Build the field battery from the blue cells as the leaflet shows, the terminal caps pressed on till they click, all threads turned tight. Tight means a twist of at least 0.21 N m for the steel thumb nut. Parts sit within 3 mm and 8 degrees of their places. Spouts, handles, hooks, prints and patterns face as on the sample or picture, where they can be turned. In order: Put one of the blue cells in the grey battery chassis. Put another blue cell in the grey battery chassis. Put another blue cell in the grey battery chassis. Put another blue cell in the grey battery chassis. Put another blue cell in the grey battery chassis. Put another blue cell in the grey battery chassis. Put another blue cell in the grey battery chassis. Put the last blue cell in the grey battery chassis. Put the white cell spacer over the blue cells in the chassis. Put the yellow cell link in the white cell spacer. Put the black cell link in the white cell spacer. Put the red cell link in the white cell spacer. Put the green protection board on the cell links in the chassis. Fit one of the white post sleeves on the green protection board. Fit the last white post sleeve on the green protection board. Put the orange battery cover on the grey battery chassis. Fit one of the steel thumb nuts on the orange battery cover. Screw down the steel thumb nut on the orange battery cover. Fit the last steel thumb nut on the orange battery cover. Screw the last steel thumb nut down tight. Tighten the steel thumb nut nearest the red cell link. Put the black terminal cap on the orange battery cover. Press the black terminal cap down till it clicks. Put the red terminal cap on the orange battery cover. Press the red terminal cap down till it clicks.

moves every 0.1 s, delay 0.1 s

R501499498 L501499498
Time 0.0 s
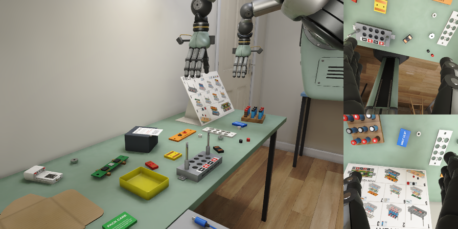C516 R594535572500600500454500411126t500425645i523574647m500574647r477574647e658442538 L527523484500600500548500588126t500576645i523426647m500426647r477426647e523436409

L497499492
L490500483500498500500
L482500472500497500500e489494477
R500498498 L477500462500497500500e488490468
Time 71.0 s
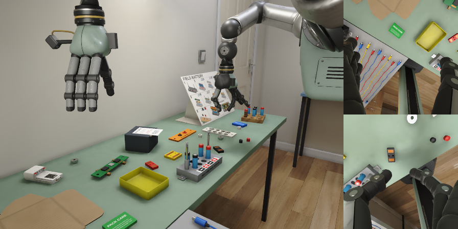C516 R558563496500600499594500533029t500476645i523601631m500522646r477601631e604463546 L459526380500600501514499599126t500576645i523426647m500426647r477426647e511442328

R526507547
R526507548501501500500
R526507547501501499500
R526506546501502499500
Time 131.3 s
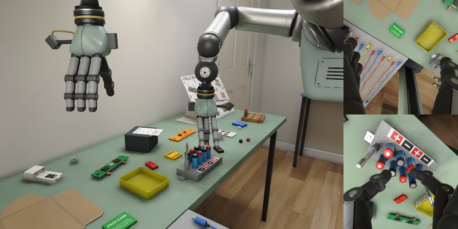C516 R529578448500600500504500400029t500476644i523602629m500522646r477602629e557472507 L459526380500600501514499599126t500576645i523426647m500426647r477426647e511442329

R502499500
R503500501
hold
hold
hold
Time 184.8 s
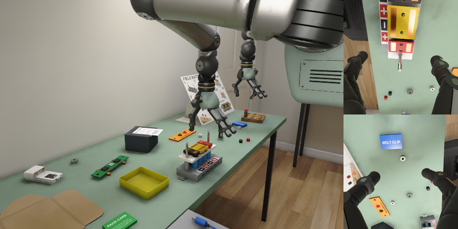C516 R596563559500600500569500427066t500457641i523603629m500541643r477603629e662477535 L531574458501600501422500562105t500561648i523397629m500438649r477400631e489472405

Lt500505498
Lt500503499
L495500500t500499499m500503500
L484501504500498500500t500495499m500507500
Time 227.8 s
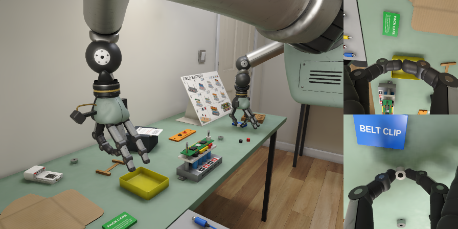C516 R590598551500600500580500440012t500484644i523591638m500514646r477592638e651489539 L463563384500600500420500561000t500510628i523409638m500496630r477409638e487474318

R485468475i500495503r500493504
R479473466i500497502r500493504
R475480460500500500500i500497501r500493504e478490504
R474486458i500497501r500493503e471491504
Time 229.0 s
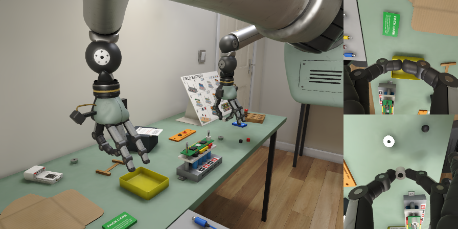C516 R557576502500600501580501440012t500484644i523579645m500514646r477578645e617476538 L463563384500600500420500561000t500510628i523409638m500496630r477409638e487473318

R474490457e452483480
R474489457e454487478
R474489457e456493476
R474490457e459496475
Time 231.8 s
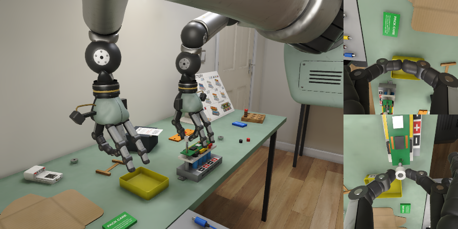C516 R513571433500600500580500440012t500484644i523579645m500514646r477578645e554469486 L463563384500600500420500561000t500510628i523409638m500496630r477409638e486473318

R501505501
R501505500
R502504500
R502504500
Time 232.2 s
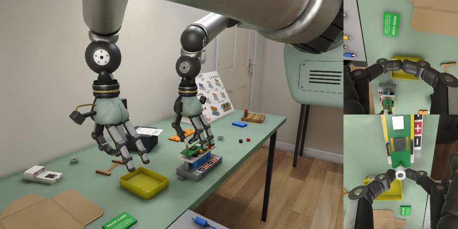C516 R513574433500600500580500440012t500484644i523579645m500514646r477578645e554471486 L463563384500600500420500561000t500510628i523409638m500496630r477409638e486473318

R501505500
R501505500e499501498
R501505500
R502505500
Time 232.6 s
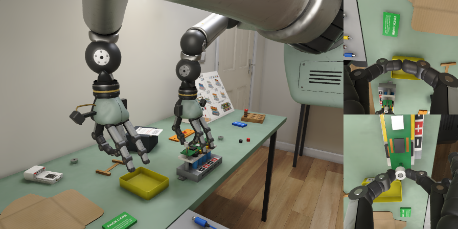C516 R513576433500600500580500440012t500484644i523579645m500514646r477578645e554472486 L463563384500600500420500561000t500510628i523409638m500496630r477409638e486473318

R502505500
R501504500
R501504500
R502505500
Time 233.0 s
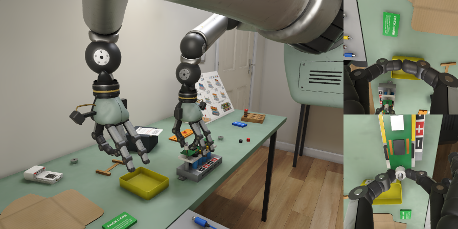C516 R513578433500600500580500440012t500484644i523579645m500514646r477578645e553473486 L463563384500600500420500561000t500510628i523409638m500496630r477409638e487473318

R502505500
R502505500
R502505500
hold
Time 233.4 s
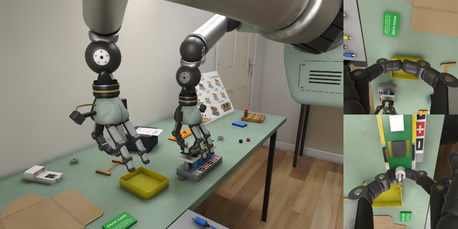C516 R513581433500600500580500440012t500484644i523579645m500514646r477578645e553475485 L463563384500600500420500561000t500510628i523409638m500496630r477409638e487473318

R501500500t500510496i500499500m500486495
hold
hold
hold
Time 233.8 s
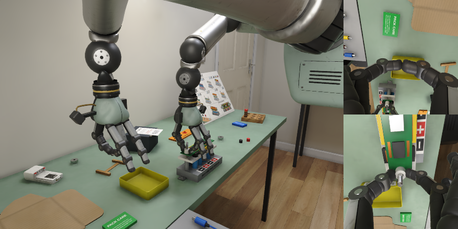C516 R513582433500600500580500440012t500484644i523578645m500514646r477578645e553475485 L463563384500600500420500561000t500510628i523409638m500496630r477409638e487473318

hold
hold
Rt500509497m500487495
Rt500504499m500494498
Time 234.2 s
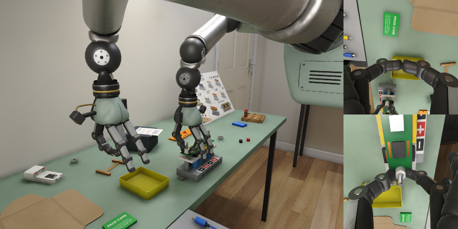C516 R513581433500600500580500440012t500484644i523578645m500514646r477578645e553475485 L463563384500600500420500561000t500510628i523409638m500496630r477409638e487473318

Rt500499500m500500501
Rm500501500
Rt500499500
Rm500501499
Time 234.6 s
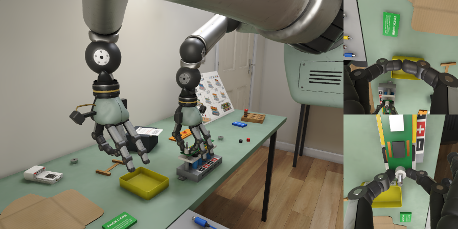C516 R513581433500600500580500440015t500482645i523578645m500515647r477578645e553475485 L463563384500600500420500561000t500510628i523409638m500496630r477409638e487473318

Rt500498500m500502500
Rt500494500i500505498m500507500r500505498
Rt500493500i500514492m500506500r500514492
Rt500495500i500517491r500517491
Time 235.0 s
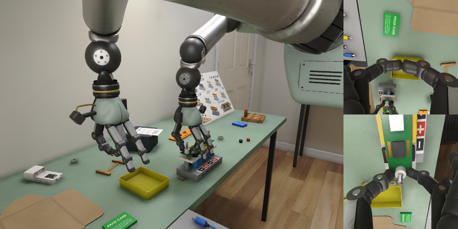C516 R513581433500600500580500440022t500480645i523580644m500519647r477580644e553475485 L463563384500600500420500561000t500510628i523409638m500496630r477409638e487473318

Ri500516490r500516490
Ri500512491r500512491
hold
R502494500i500507494
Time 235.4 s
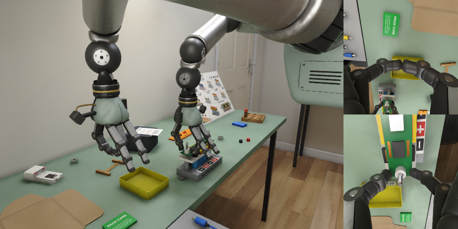C516 R513582433500600500580500440028t500476645i523596634m500522646r477596635e553475485 L463563384500600500420500561000t500510628i523409638m500496630r477409638e487473318

R502486500i500508493
R501477501i500507494
R501469500i500502498
R501469500
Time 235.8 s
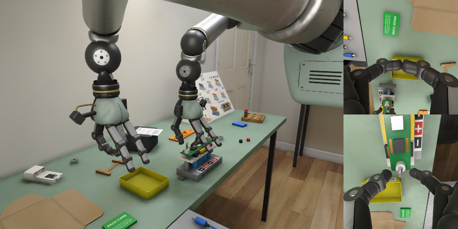C516 R513574433500600500580500440028t500476645i523603629m500522646r477596635e554472486 L463563384500600500420500561000t500510628i523409638m500496630r477409638e486473318

R502474500
R502484500
hold
R501499500
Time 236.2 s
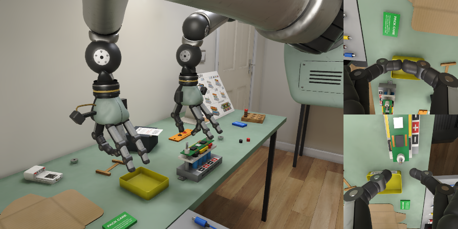C516 R513565433500600500580500440028t500476645i523602630m500522646r477596635e556466487 L463563384500600500420500561000t500510628i523409638m500496630r477409638e487473318

hold
Rr500504497
R502499500t500496502m500505502
Rt500482505m500519504
Rt500465504m500537503r500504496
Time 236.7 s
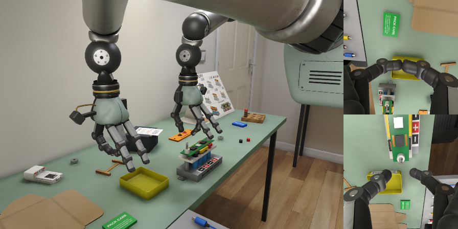C516 R513565433500600500580500440028t500476645i523602630m500522646r477597634e556466487 L463563384500600500420500561000t500510628i523409638m500496630r477409638e486473318

Rt500457500m500543499r500504497
Rt500461496m500536496
Rt500475495r500504496
Rt500486496r500502498
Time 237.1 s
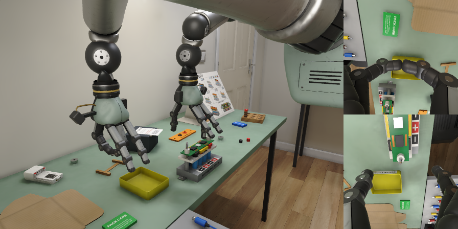C516 R513565433500600500580500440109t500438649i523602629m500565649r477601631e556466487 L463563384500600500420500561000t500510628i523409638m500496630r477409638e487473318

hold
Rt500498499m500500499
R501495506t500503499m500496500
R501489514t500507500m500492500
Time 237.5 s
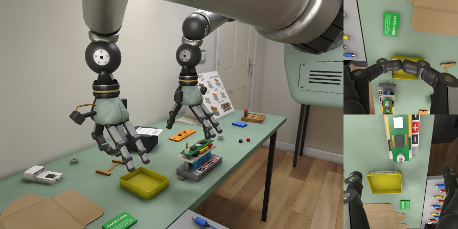C516 R513565433500600500580500440126t500425645i523602629m500573647r477603629e556466487 L463563384500600500420500561000t500510628i523409638m500496630r477409638e487473318

R502491527t500509499m500490500
R503498540t500510500m500489500e514495525
R502505548t500509500m500489500e516498528
R501510549t500508500m500489500e516503528
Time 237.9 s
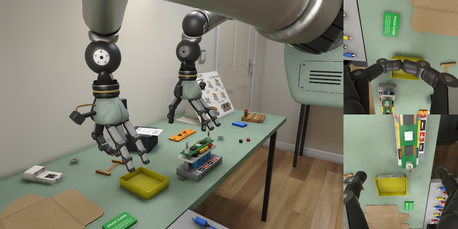C516 R513562442500600500580500440114t500433645i523602629m500564647r477603629e560463495 L463563384500600500420500561000t500510628i523409638m500496630r477409638e486473318

R502512548t500507500m500489500e515507526
R502512548500499500500t500506500m500489500e516507525
R502512549t500506499m500489496e516505522
R502512549t500507499m500488492
